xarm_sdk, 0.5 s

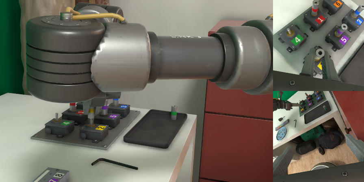R 452 78 1020, -8 81 -59, 93 -16 -34, 110. L 293 675 806, 59 27 -76, 43 -90 0, 15. Camera -583 427 1098, 95 15 -26, 16 -99 3
right.set_servo_cartesian([451.8, 77.6, 1020.3, -149.8, -47.3, 57.2])
right.set_gripper_position(850)
left.set_servo_cartesian([292.5, 674.6, 805.9, 179.9, -40.3, 25.3])
left.set_gripper_position(116)

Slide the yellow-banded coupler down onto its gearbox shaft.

right.set_servo_cartesian([451.6, 77.6, 1020.4, -149.8, -47.4, 57.2])
left.set_servo_cartesian([292.1, 673.8, 793.9, 179.9, -40.3, 25.3])
left.set_gripper_position(1)
